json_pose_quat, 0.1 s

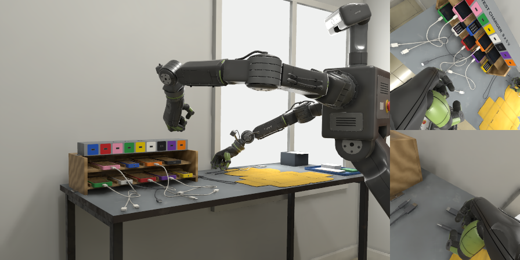R 689 -95 18, 1 45 -89, 100 -2 0, 8, tips 18 30 106, 18 64 107, 6 43 74, -10 40 66, -22 39 59. L 472 418 267, -5 -90 -42, -55 -33 77, 12, tips 17 -28 106, 17 -66 107, 6 -43 74, -10 -40 66, -22 -39 60. Base. Camera -355 1429 303, 62 -79 -5, -79 -62 1
{"right": {"position": [0.689, -0.095, 0.018], "rotation": [0.161, -0.695, -0.681, -0.165], "gripper": 0.008, "thumb": [0.018, 0.030, 0.106], "index": [0.018, 0.064, 0.107], "middle": [0.006, 0.043, 0.074], "ring": [-0.010, 0.040, 0.066], "little": [-0.022, 0.039, 0.059]}, "left": {"position": [0.472, 0.418, 0.267], "rotation": [0.521, 0.803, -0.257, 0.134], "gripper": 0.012, "thumb": [0.017, -0.028, 0.106], "index": [0.017, -0.066, 0.107], "middle": [0.006, -0.043, 0.074], "ring": [-0.010, -0.040, 0.066], "little": [-0.022, -0.039, 0.060]}, "base": [0.000, 0.000, 0.000]}

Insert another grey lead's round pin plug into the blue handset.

{"right": {"position": [0.689, -0.090, 0.014], "rotation": [0.137, -0.709, -0.677, -0.144], "gripper": 0.009, "index": [0.017, 0.065, 0.107], "ring": [-0.010, 0.040, 0.065], "little": [-0.021, 0.039, 0.060]}, "left": {"position": [0.472, 0.417, 0.267], "thumb": [0.017, -0.029, 0.106], "middle": [0.006, -0.044, 0.074], "little": [-0.021, -0.039, 0.059]}}
